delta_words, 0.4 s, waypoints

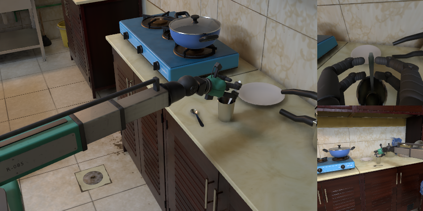R 262 736 1313, 76 34 55, 59 0 -81, 19, tips 18 -18 130, 18 17 131, -18 17 130, -18 -17 131. Camera 871, -2 53 85, 100 4 0

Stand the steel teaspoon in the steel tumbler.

R up 49 tipaway 0 close 1t500500500i500500500m500500500r500500500
